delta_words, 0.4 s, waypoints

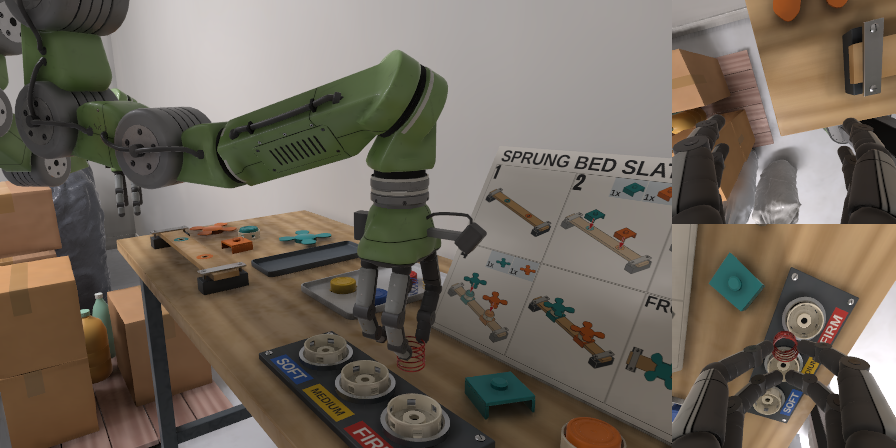R 62 256 522, 0 100 1, -57 1 -82, 25, tips 19 -19 146, 18 23 146, -18 9 143, -18 -9 143. L -547 259 1324, 0 100 0, 31 0 -95, 126, tips 18 74 147, 18 -74 147, -18 -74 147, -18 74 147. Base. Camera 347, -1 24 97, 100 3 0

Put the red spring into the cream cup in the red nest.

R left 4 down 18 near 39 tipnear 1 ccw 4 close 14t500508497i500486496m500500500r500500500 L right 0 B500500500
